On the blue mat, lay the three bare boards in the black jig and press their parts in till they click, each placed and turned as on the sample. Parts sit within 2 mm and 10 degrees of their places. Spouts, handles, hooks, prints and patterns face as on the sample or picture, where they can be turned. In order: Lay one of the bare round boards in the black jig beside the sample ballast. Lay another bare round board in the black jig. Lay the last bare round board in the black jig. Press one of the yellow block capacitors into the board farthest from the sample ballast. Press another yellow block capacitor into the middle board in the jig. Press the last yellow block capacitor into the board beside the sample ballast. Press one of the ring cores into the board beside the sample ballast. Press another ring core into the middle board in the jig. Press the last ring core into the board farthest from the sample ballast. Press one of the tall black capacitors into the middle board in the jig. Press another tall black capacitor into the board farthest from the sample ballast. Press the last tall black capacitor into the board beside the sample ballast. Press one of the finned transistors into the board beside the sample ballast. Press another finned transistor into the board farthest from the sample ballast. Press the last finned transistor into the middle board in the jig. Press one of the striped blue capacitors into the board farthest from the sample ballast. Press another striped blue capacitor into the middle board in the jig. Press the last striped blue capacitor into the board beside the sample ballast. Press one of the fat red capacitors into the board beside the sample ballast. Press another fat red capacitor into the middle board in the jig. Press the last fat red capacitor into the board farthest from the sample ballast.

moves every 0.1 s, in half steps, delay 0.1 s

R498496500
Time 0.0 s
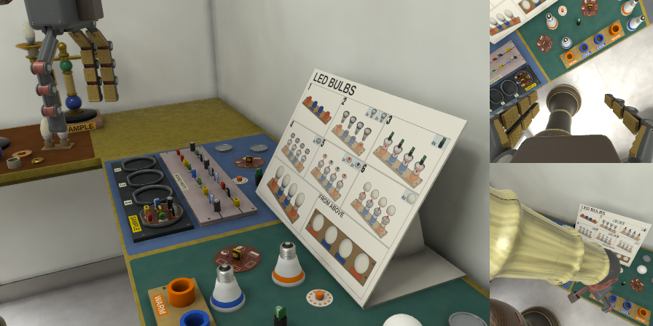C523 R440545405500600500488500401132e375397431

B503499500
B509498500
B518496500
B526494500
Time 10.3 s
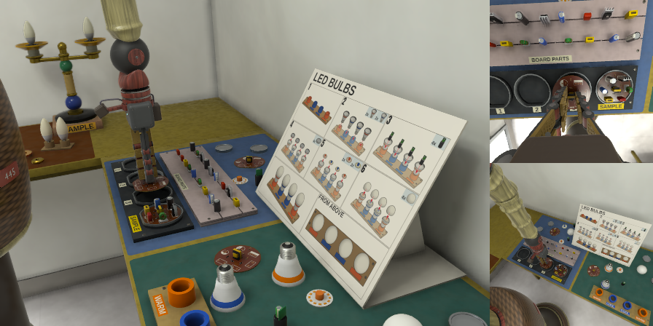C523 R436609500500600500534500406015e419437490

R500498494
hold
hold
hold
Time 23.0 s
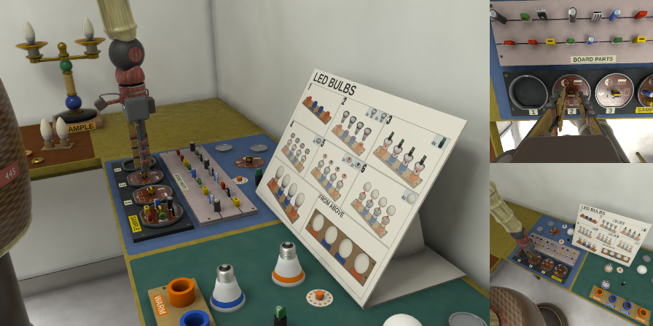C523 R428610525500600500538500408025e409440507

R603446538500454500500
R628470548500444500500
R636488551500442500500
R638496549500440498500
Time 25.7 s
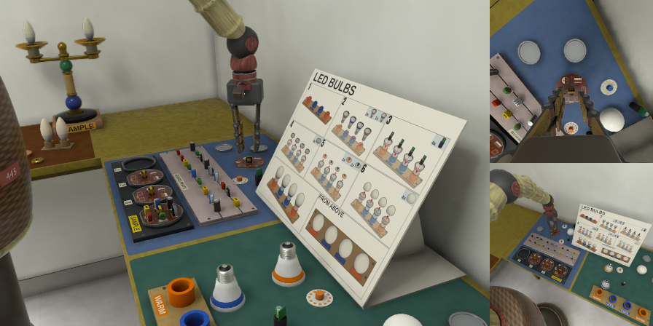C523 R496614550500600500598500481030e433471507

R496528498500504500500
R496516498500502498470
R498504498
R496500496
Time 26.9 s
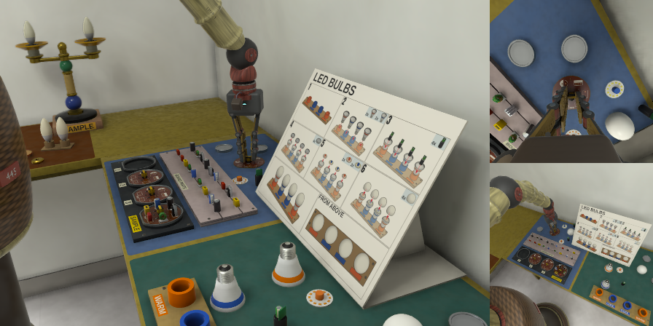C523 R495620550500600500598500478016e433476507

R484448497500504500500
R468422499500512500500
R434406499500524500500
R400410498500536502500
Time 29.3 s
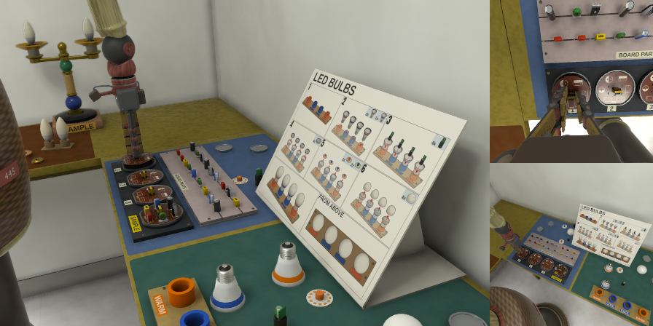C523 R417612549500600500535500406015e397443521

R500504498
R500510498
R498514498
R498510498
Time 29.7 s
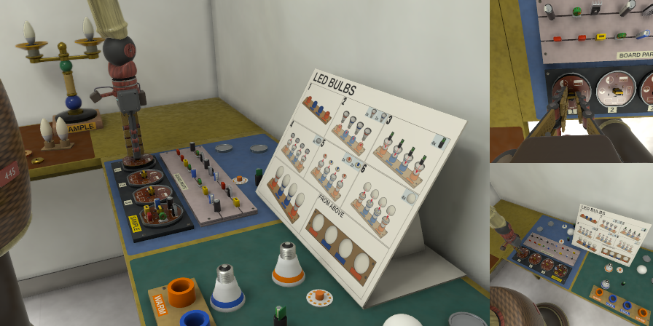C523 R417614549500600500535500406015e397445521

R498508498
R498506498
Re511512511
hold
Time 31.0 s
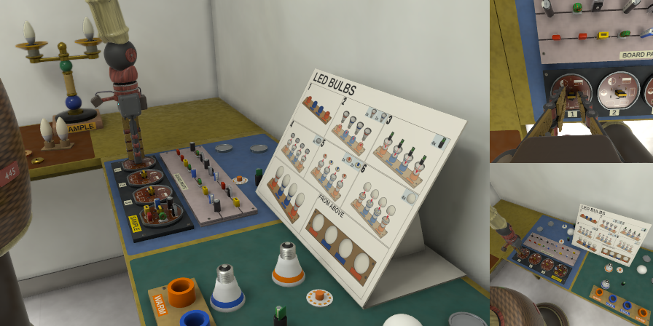C523 R417616549500600500535500406025e398447523

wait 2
R498484498
R498474498
R504470498500494500500
R510478495500482500494
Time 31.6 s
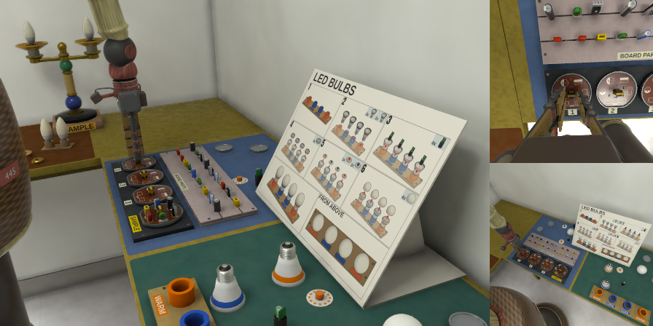C523 R417613549500600500535500406025e398445522

R534486493500454500500
R556494492500424500500
R573496488500402500500
R579496486500392500500
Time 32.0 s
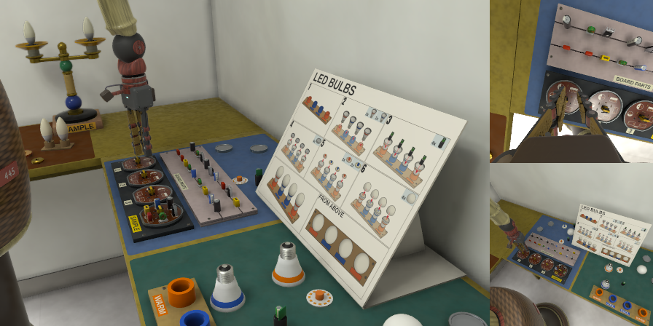C523 R425611548500600500567500426025e401444519

R583496483500388498500
R585496485500384498500
R577496486500392498500
R567496489500406498500
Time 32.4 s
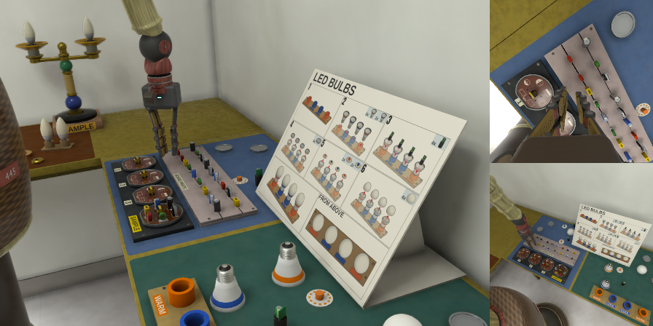C523 R443611546499600500600501495019e410446514

R545498490500434498500
R524500494500464498500
R504508496500486498500
R498514498
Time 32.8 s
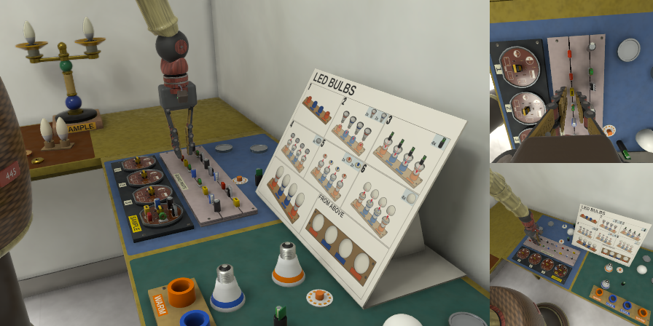C523 R451612544499600500594501534019e416449511

R498512498
hold
hold
hold
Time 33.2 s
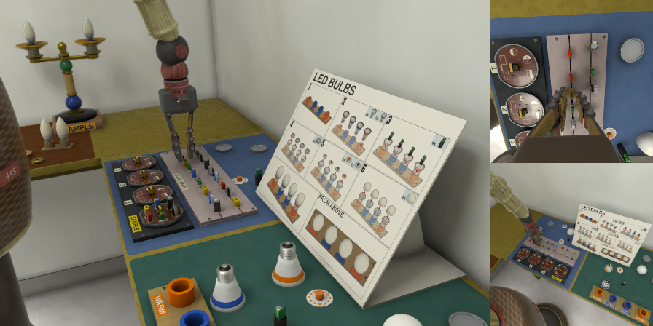C523 R451614544500600500594500535019e416451512

R496504500
R498510502
R498514502
R500512502500500500481
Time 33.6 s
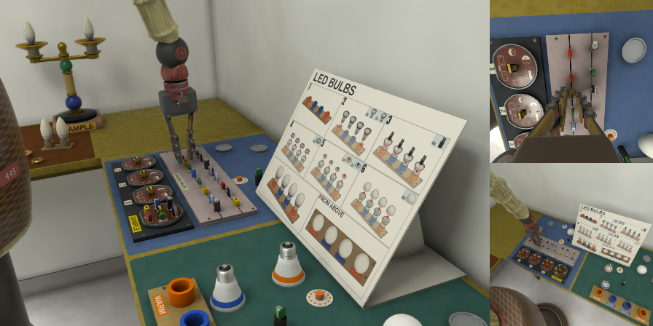C523 R451616545500600500594500535019e416452512

R498508498
R498502498
hold
hold
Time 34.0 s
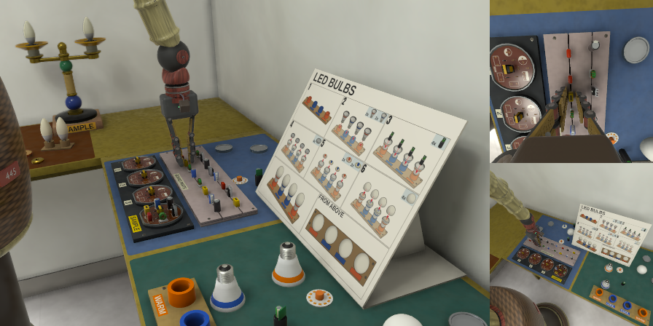C523 R451618545500600500594500535018e417454513

hold
hold
hold
hold
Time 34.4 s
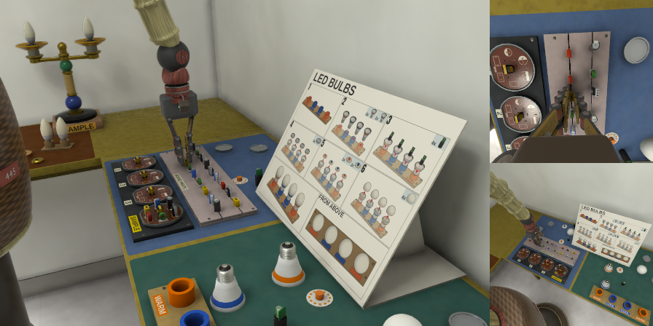C523 R451618545500600500594500535009e417454513

R498488498
R496474498
R492456499
R484446501
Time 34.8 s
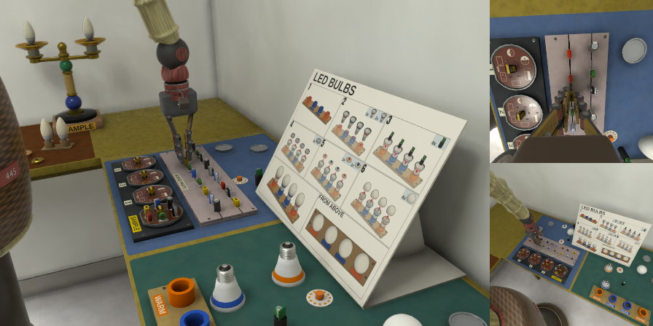C523 R451616545500600500594500535008e416453513

R456458505
R425476510
R391492515
R375494520
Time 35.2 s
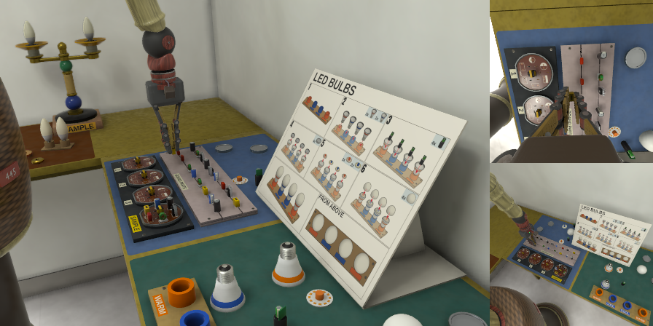C523 R441609546500600500594500535008e411445513

R367498518
R375498518
R401498514
R433498509
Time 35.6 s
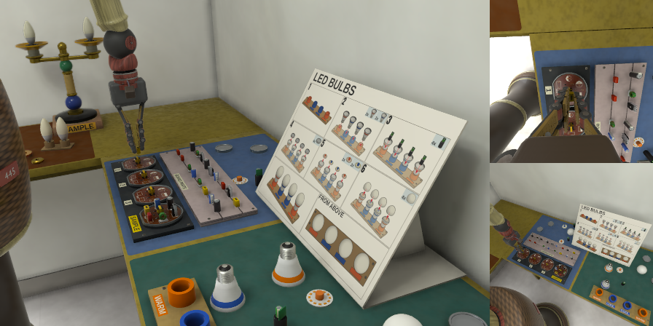C523 R416609550501600499594499535008e397441520

R466506503
R488516499
R498520498
R500516500
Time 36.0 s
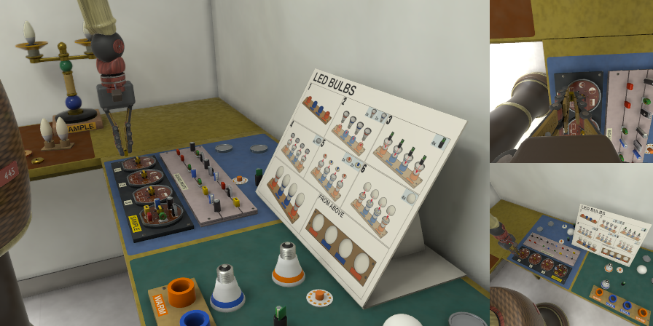C523 R409611551500600499594500535008e392442523

R498508500
R496502498
hold
hold
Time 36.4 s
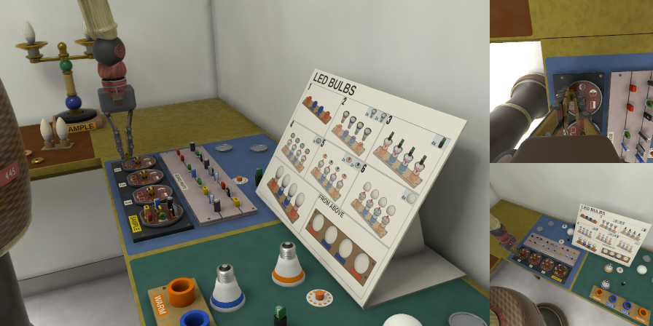C523 R409614551500600500594500535008e392444524

hold
hold
hold
R500496498
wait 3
R498502498
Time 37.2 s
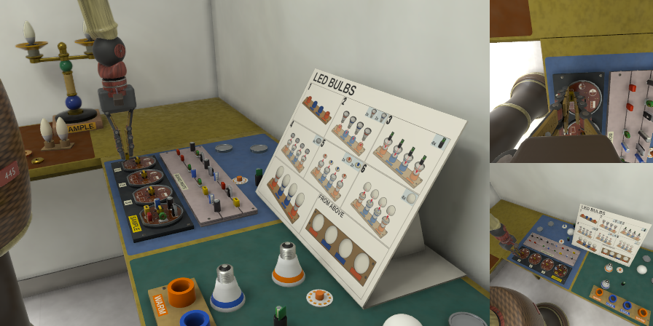C523 R410613551500600500594500535008e393444524

R498506498
R498508498
R498506498
R498508498
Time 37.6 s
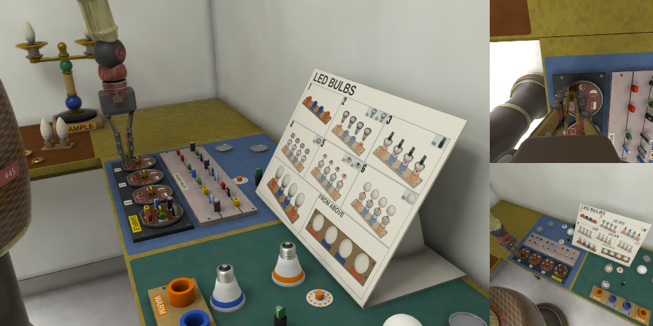C523 R410615551500600500594500535008e393445525

R498508498
R498508498
R498508496
hold
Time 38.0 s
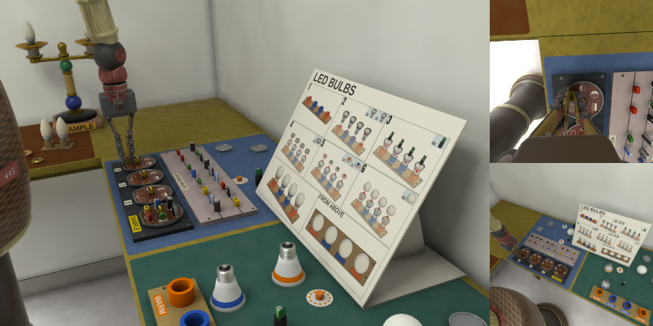C523 R410616551500600500594500535008e393447525

hold
R498502498500500500510
R498498498500500500506
R498496498
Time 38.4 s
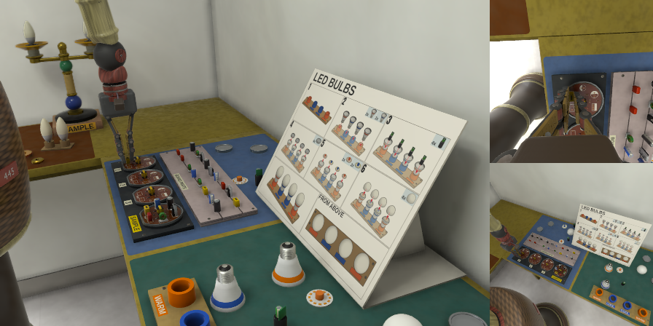C523 R410616551500600500594500535008e393447525

hold
hold
hold
hold
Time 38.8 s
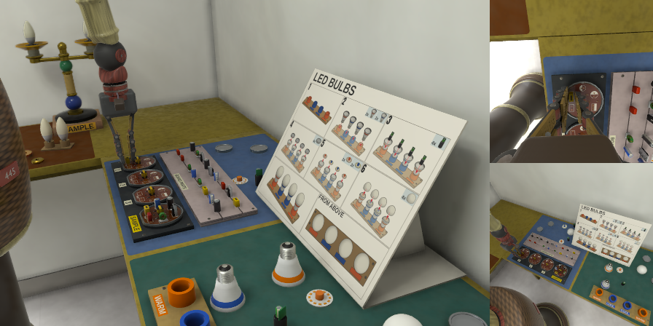C523 R410616551500600500594500535014e393447525

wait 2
R498484498
R498474498
R500468498
R506474494500500500504
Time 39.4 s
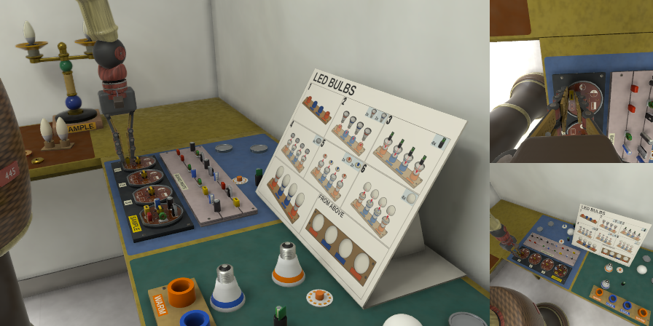C523 R409614551500600500594500535014e393445524

R524484476
R547492456
R575496432
R596496414
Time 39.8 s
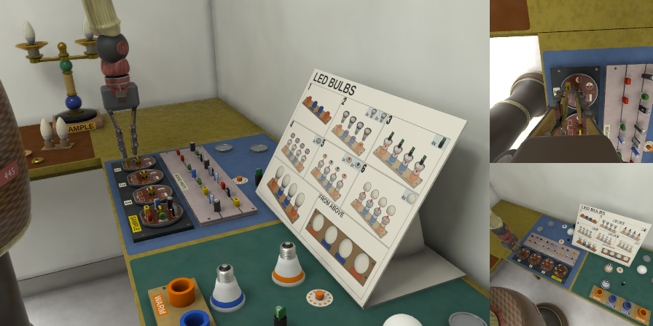C523 R414611547500600500594500535017e396442520

R607496401
R608496397500500498500
R608496397
R608498399
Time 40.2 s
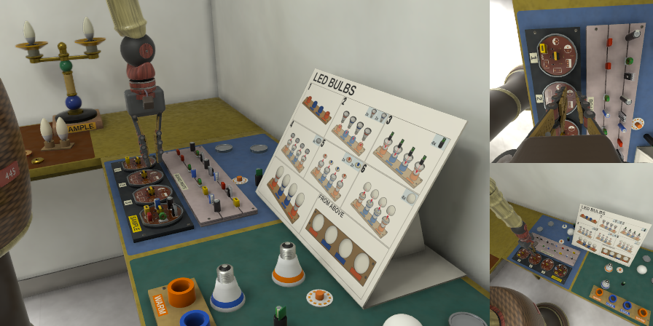C523 R435611529499600500594501535018e411442507

R609496401
R607496401
R593496412
R573498428
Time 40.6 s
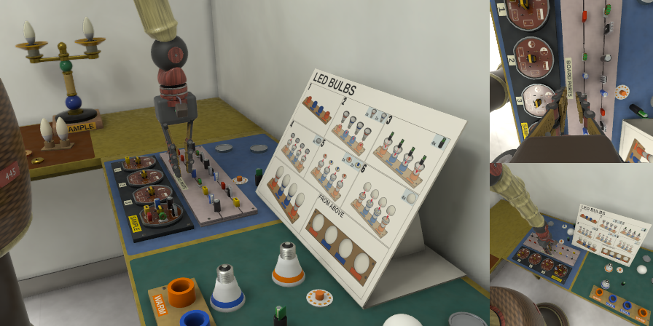C523 R457611509499600501594500535018e425443491

R545502456
R521508480
R504514496
R500516500
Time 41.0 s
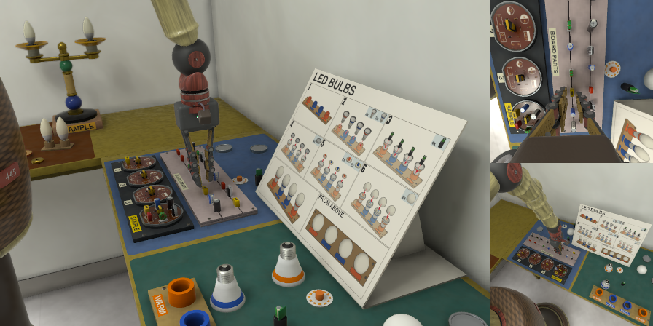C523 R468612499499600500594500535018e431446483

R498512498
hold
hold
hold
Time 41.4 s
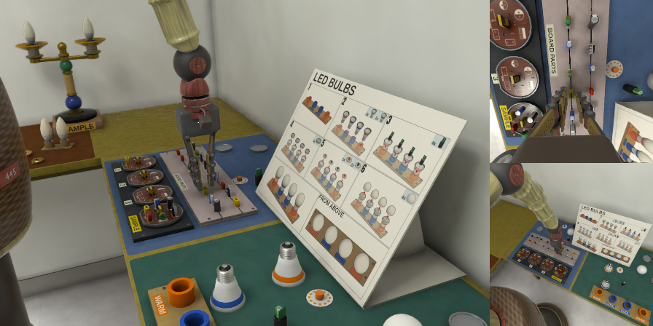C523 R468615499500600500594500535018e431448483

hold
hold
R496502500
R496508500
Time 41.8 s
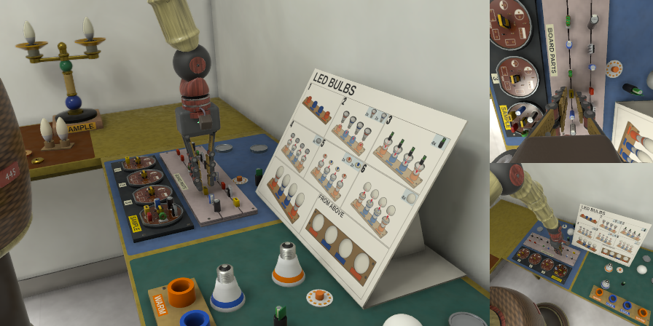C523 R468615499500600500594500535018e431448483

R496514500
R498512500500500500482
R496508498
R498502498
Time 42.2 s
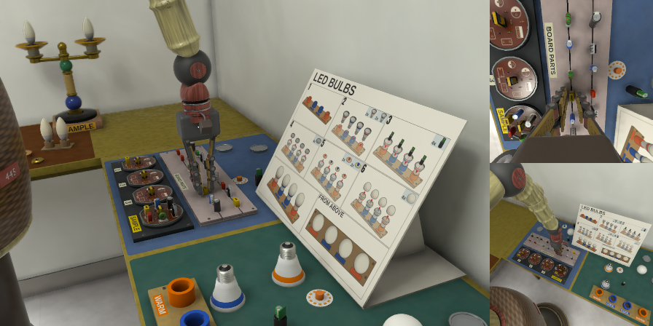C523 R468618500500600500594500535018e432451484

hold
hold
hold
hold
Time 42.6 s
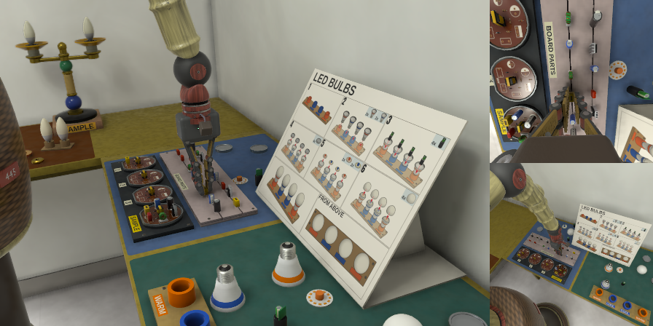C523 R468618499500600500594500535009e432451484

hold
R498488498
R498476498
R494456500
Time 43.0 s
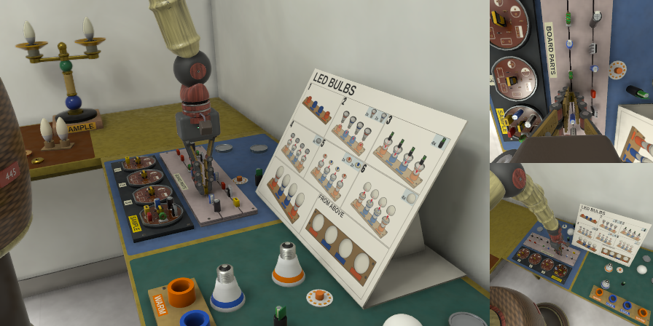C523 R468617499500600500594500535008e432451484

R484448505
R461458519
R432478533
R405492548
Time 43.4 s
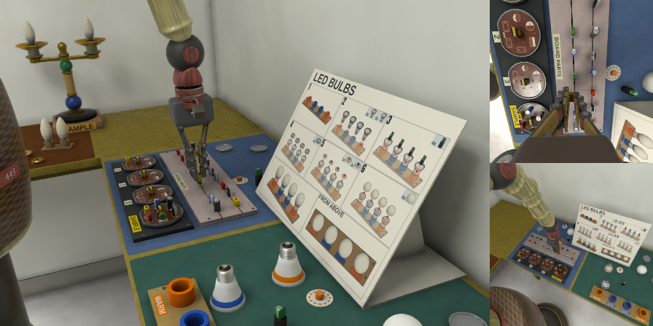C523 R463610502500600500594500535008e428443484

R390496559
R377498564
R375498564
R380496562
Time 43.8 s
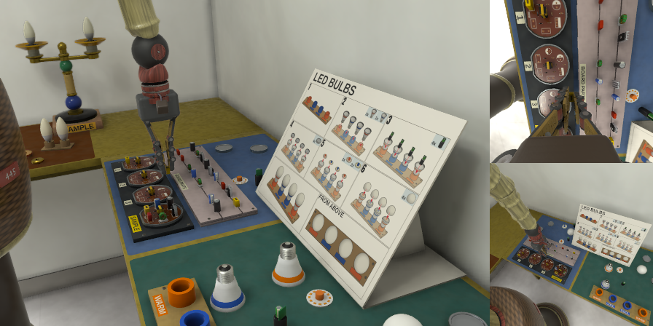C523 R441609514501600499594500535008e418439496

R390498555
R413498543
R440500529
R471506514
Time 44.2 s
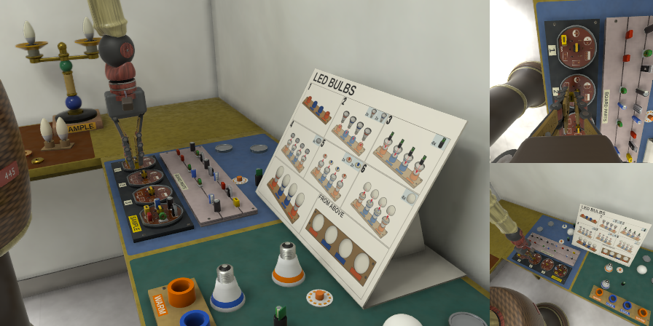C523 R421609525501600499594500535008e405438507

R488514503
R498520498
R500518500
hold
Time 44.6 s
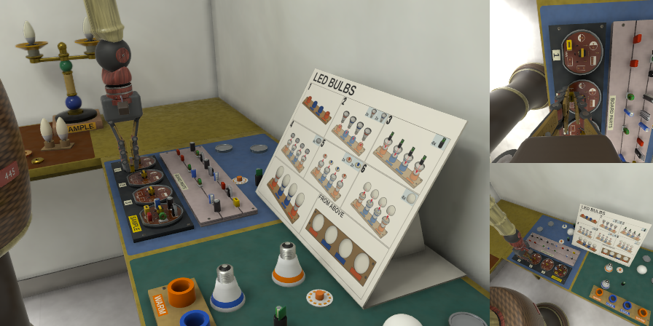C523 R419613526500600500594500535008e404440510

hold
R496496498
hold
hold
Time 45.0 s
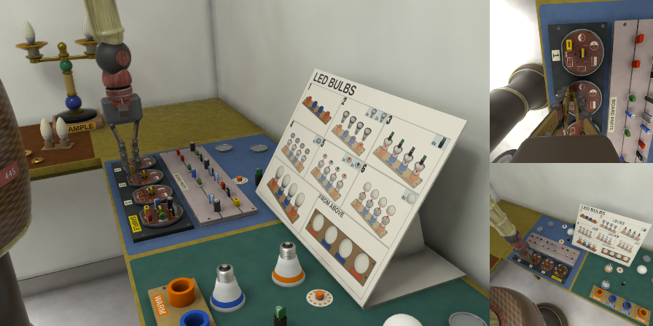C523 R419614526500600500594500535008e404442511

R498502498
R498506498
R498508498
R498506498
